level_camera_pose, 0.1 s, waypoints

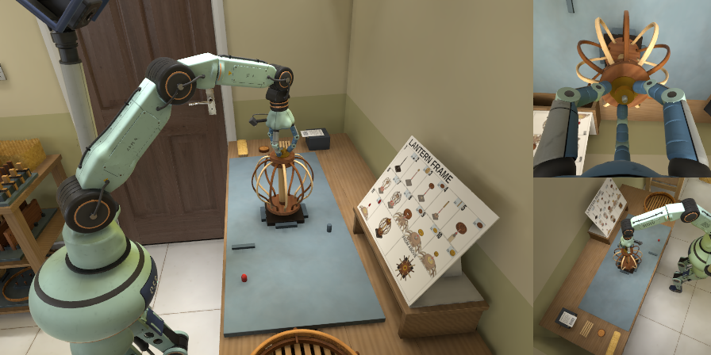R 26 550 1093, 2 100 2, 37 -2 93, 36, tips 0 -26 146, 22 14 147, -23 14 147. Base. Camera 851, -2 52 86, 100 5 0
R507637523502600502537498593036t500500500i500500500m500500500 B500500500

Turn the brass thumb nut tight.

R508637523500600503452498587035t500501500m501500500
